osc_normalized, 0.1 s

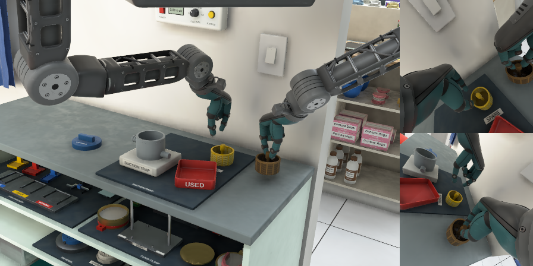R 187 -258 939, 1 0 -100, 100 9 1, 1, tips 15 35 124, 16 59 126, 6 45 63, -10 43 56. L 307 -162 966, 0 0 -100, -57 82 1, 14, tips 15 -26 125, 15 -67 125, 6 -44 74, -10 -40 66. Base. Camera -750 298 1422, 86 -33 -38, -34 -94 4

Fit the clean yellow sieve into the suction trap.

[0.000, 0.000, 0.000, 0.000, 0.000, 0.000, 1.00, 0.000, 0.000, 0.000, 0.000, 0.000, 0.000, 0.000, 0.000, 0.000, 0.000, 0.000, 0.000, -0.021, -0.028, -0.032, 0.000, 0.000, 0.000, 0.70, 0.000, 0.000, 0.000, 0.000, 0.000, 0.000, 0.000, 0.000, 0.000, 0.000, 0.000, 0.000, 0.000, 0.000, 0.000]
